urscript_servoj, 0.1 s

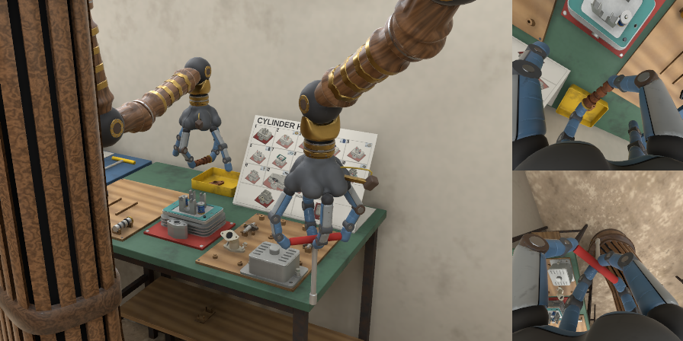R joints 74 91 -147 138 42 -56 -75, 315 -352 238, 0 0 -100, -91 42 0, 103, tips 0 -61 178, 14 0 178, 0 61 178, -13 0 178. L joints -34 3 55 103 0 -106 -10, 518 378 147, -2 -4 -100, -98 -19 2, 62, tips 0 40 178, 115 0 177, 0 -41 178, -121 0 175. Torso joints 662. Base. Camera -448 -1131 807, 58 73 -36, 79 -62 0
servoj([1.2864, 1.5831, -2.5576, 2.4110, 0.7320, -0.9693, -1.3141]) # right
rq_move(121) # right
set_thumb([0.000, -0.061, 0.178]) # right
set_index([0.014, 0.000, 0.178]) # right
set_middle([0.000, 0.061, 0.178]) # right
set_ring([-0.013, 0.000, 0.178]) # right
servoj([-0.5953, 0.0483, 0.9564, 1.8027, -0.0059, -1.8563, -0.1710]) # left
rq_move(174) # left
set_thumb([0.000, 0.040, 0.178]) # left
set_index([0.115, 0.000, 0.177]) # left
set_middle([0.000, -0.041, 0.178]) # left
set_ring([-0.121, 0.000, 0.175]) # left
set_torso([0.662])
set_base([0.000, 0.000, 0.0000])

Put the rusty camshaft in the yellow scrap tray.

servoj([1.2862, 1.5835, -2.5571, 2.4121, 0.7326, -0.9700, -1.3135]) # right
rq_move(140) # right
set_thumb([0.001, -0.031, 0.169]) # right
set_index([-0.021, 0.000, 0.151]) # right
set_middle([0.003, 0.020, 0.164]) # right
set_ring([0.020, 0.000, 0.154]) # right
servoj([-0.4676, 0.2008, 0.9779, 1.6692, -0.1463, -1.8046, -0.4020]) # left
rq_move(193) # left
set_thumb([0.000, 0.032, 0.176]) # left
set_middle([0.000, -0.030, 0.174]) # left
set_ring([-0.121, 0.000, 0.176]) # left
set_base([0.000, 0.000, -0.0002])
